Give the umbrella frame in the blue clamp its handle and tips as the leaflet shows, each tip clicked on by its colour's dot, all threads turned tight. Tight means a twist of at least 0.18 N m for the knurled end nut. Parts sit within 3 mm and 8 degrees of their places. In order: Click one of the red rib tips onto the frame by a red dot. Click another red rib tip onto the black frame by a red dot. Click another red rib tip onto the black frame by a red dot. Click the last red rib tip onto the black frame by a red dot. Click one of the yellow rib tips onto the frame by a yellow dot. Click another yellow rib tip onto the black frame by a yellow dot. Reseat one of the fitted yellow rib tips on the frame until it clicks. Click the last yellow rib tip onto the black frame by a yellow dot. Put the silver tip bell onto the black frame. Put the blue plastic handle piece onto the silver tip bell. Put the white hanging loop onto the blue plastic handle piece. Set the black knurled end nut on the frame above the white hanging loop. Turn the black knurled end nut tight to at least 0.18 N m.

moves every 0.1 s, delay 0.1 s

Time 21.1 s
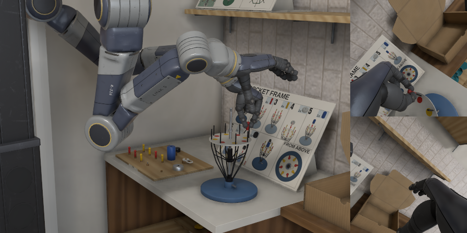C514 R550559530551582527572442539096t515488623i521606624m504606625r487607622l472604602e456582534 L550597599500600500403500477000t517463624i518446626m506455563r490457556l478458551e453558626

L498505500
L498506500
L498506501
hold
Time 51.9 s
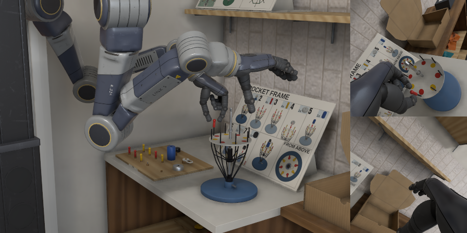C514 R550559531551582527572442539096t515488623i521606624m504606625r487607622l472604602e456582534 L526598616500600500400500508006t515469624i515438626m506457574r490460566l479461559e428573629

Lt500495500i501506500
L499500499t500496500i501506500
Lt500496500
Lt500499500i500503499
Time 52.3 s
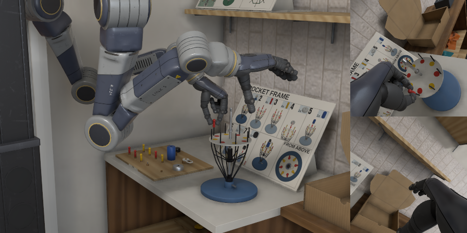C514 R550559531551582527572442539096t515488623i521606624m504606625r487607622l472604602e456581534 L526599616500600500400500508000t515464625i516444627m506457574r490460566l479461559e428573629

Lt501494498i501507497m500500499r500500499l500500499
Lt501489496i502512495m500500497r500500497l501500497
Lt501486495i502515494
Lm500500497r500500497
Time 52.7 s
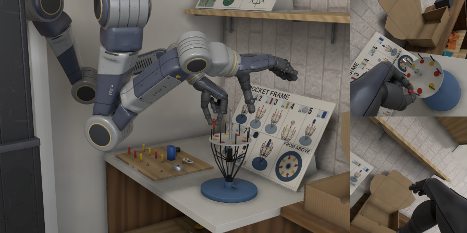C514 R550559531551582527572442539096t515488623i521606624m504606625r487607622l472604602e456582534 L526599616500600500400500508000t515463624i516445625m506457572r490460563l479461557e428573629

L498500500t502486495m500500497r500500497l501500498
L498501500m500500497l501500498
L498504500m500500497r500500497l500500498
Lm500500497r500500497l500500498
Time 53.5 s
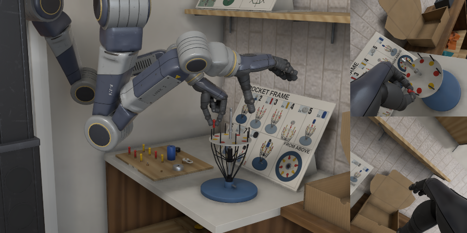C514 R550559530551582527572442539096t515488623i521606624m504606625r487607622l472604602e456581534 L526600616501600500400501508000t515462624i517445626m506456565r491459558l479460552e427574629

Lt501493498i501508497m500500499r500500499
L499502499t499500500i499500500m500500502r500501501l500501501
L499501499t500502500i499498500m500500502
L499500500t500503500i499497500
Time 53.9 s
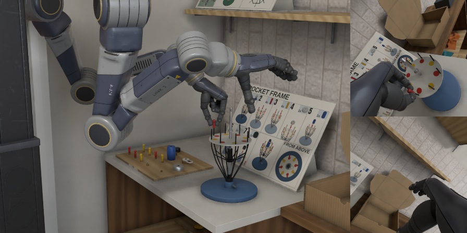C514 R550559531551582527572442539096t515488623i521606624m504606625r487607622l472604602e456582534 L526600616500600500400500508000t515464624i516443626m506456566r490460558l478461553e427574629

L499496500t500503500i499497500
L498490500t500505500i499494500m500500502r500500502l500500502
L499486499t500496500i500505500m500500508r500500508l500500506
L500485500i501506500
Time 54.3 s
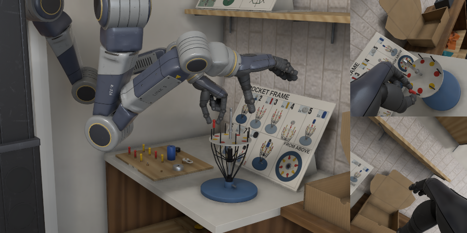C514 R550559531551582527572442539096t515488623i521606624m504606625r487607622l472604602e456582534 L526597616500600500400500507004t515467624i515440626m507456569r491461561l478461555e428573630

L500489500t500495500
Lt500496500i501506499
L499500500t500496500
L499502500
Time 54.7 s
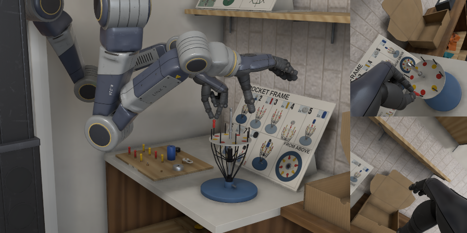C514 R550559531551582527572442539096t515488623i521606624m504606625r487607622l472604602e456582534 L526594617500600500400500508000t515461624i517448626m506456574r490460566l478461559e429572630

L499503500t500496500
L499504499t501488496i502514495m500500499r500499499l501500499
L499505499t501494498i501507498m500500497r500500497l501499497
L498506499t501493497i501508497
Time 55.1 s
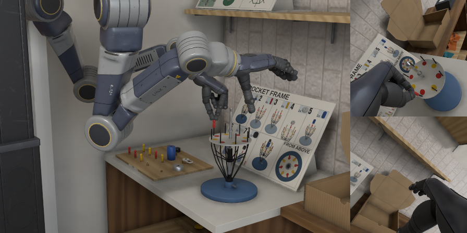C514 R549559530551582527572442539096t515488623i521606624m504606625r487607622l472604602e456581534 L527595617501600500400501508000t514460625i517450625m506456573r490460565l479460558e429572630

L498509500m500500497r500500497
L498510500
L499509500
Ll500501500
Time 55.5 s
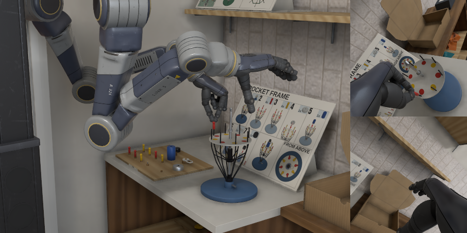C514 R549559530551582527572442539096t515488623i521606624m504606625r487607622l472604602e456581534 L527597617501600500400501508000t514459624i517451625m506456570r491460562l479460556e428573629

L498507499
hold
hold
L498498500t502495498i501505498m500500501r499499501l500500501
L496490503500499501500t502501500i500498500m500500502r499500502l500500502
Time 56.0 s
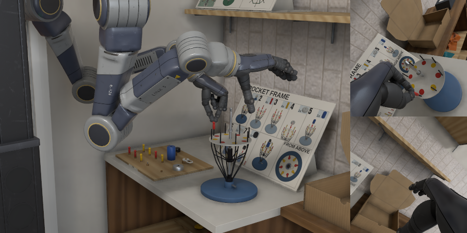C514 R549559531551582527572442539096t515488623i521606624m504606625r487607622l472604602e456582534 L526596617501600500400500508000t514459624i517450625m506456570r490460562l479461556e428573630

L486488517500496500500t501508501i499490501m500500504r500500502
L474490533500493500500t501509501i498487501r500500502l500500502
L467499541500492500500r500500502e473508500
L466506543500492500500t500504500i499495500e471509497
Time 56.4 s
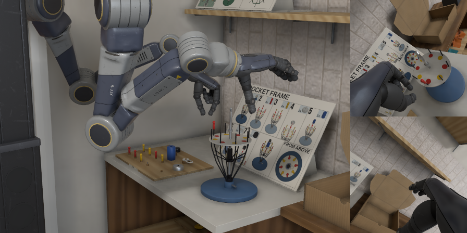C514 R549559530551582527572442539096t515488623i521606624m504606625r487607622l472604602e456582534 L516594631500600500400500497006t515468625i515438626m506456574r490460565l478461559e421575630

L467514542500492500500
L469519540500492500500
L471523539500492501500
L472525538500492501500
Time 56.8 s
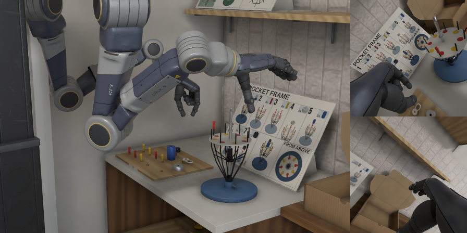C514 R549559531551582527572442539096t515488623i521606624m504606625r487607622l472604602e456582534 L504601647500600499401500487006t515469624i515438626m506456574r490460566l478461559e410580624

L471527537501492500500
L471527537501492500500
L471527537500492500500
L471527537500492500500
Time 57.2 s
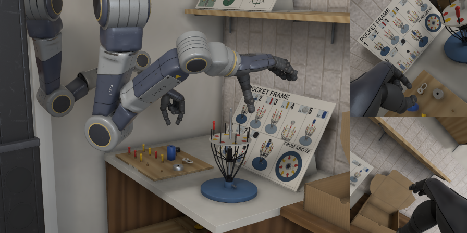C514 R549559531551582527572442539096t515488623i521606624m504606625r487607622l472604602e456582534 L492613663500600499403500475007t515469624i515438626m506456574r490460566l478461559e404582618

L472527537501492500500
L475529534501492500500
L480534526500493500500
L486537517500495500500
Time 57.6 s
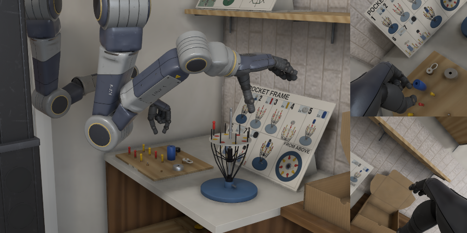C514 R549559531551582527572442539096t515488623i521606624m504606625r487607622l472604602e456582534 L481627678500600499407500464007t515469624i515438626m506456574r490460566l478461559e402583616

L492533508
L497524503501499501500
L499512500501499500500
hold
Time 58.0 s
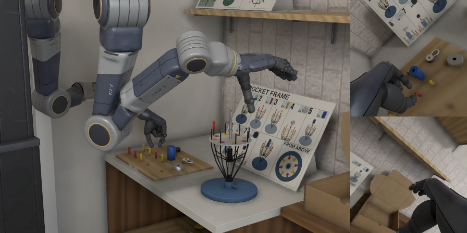C514 R549559531551582527572442539096t515488623i521606624m504606625r487607622l472604602e456582534 L479638680500600500408500462007t515469624i515438626m506456574r490460566l478461559e402583616

hold
L500499499
L500501499
L499506499e498499504
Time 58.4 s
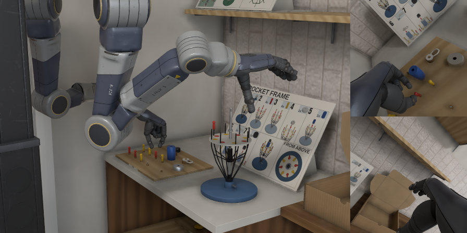C514 R549559531551582527572442539096t515488623i521606624m504606625r487607622l472604602e456581534 L480638680500600500408500461007t515469624i515438626m506456574r490460566l478461559e402583616

L498511500
L498514500
L499514499t500495500i501505500
L500508499
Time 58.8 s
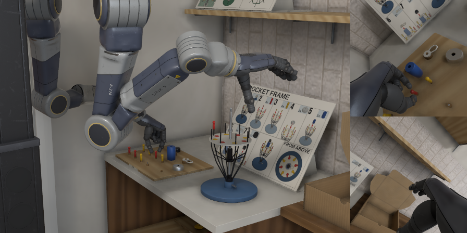C514 R549559531551582527572442539096t515488623i521606624m504606625r487607622l472604602e456581534 L479644680500600500408500462005t515468624i515439626m506456574r490460566l478461559e402582617

L500503500t500495500i501506500
Lt500495500i500506500
Lt500497500i500506500
Lt501495498i501505498
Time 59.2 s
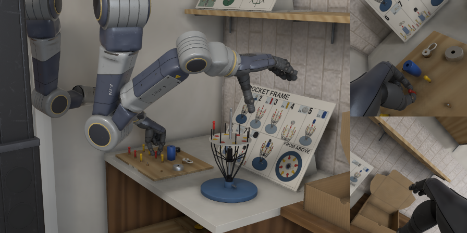C514 R549559531551582527572442539096t515488623i521606624m504606625r487607622l472604602e456581534 L479645681500600500408500462000t515464625i516444627m506456574r490460566l478461559e402582617

Lt501490496i502510495m500500497r500500497l501500498
L499498499t502485494i503514493
L499491499t501486495m500500497r500500497l501500497
L500481498m500500497r500500497
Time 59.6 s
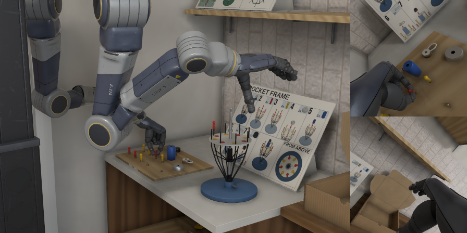C514 R549559531551582527572442539096t515488623i521606624m504606625r487607622l472604602e456581534 L479642681500600500408500462000t514462624i517445625m506456571r490460563l479461556e402582617

L503468496m500500497l501500498
L508458492t503487496m500500497r500500497l500500498
L519460483
L529467474500501501500i501513495m500500497r500499497l500500498
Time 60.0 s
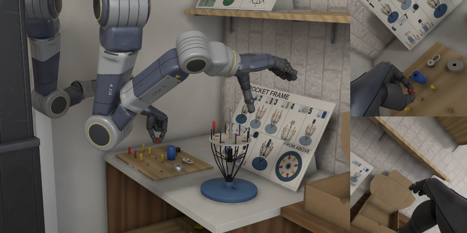C514 R549559531551582527572442539096t515488623i521606624m504606625r487607622l472604602e456581534 L483628677501600500408501461000t514462624i517445625m507456568r490460560l479460554e402583616

L535473469
L537476468499501500500m500500497r500499498l500499498
L537477467
L537477467t503486495m500499498r500499498
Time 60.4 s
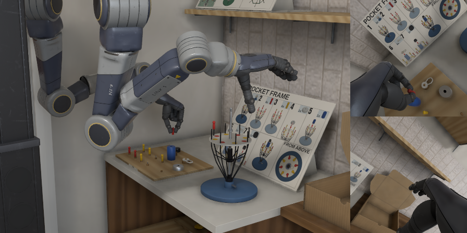C514 R550559531551582527572442539096t515488623i521606624m504606625r487607622l472604602e456581534 L499617663500600500407500463000t515463624i516445625m507456564r490459558l478460552e407581620

L537478467500501499500e518492518
L537477468l500499499
L536477468500501500500m500500499r499499499
L536477467
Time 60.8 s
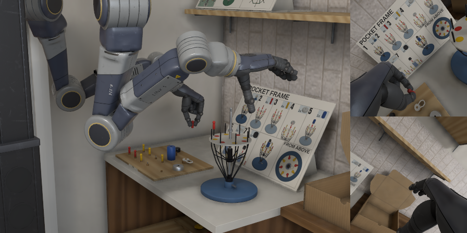C514 R549559531551582527572442539096t515488623i521606624m504606625r487607622l472604602e456581534 L516607649500600500407500464000t516462624i516445625m507455563r490458556l478459551e417577627

L536477467
L537478467
L536478467500501499500
L535478466500501500500
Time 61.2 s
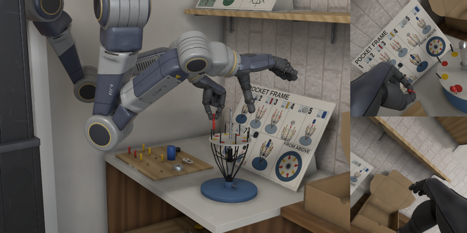C514 R550559531551582527572442539096t515488623i521606624m504606625r487607622l472604602e456581534 L532598635500600500407500464000t516462624i516445625m507455563r490458556l478458551e432571630

L533480463500501500500
L529483459
L523489454e528485489
L518493450500501500500
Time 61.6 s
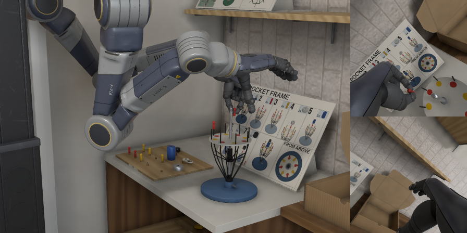C514 R550559531551582527572442539096t515488623i521606624m504606625r487607622l472604602e456581534 L545591617500600500406500465000t516462624i516445625m507455563r490458556l478458551e447563627

L513499451
L509504455
L504510472
L500514490
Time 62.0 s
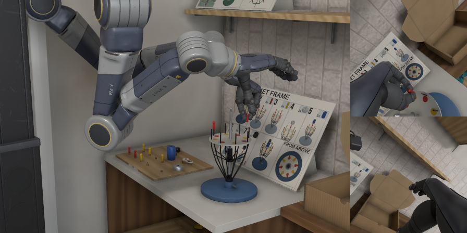C514 R550559530551582527572442539096t515488623i521606624m504606625r487607622l472604602e456581534 L550593599499600501406500466000t516462624i516445625m507455563r490458556l478458551e454560620

L498511500
Lt500486495r500499500
hold
L499499500
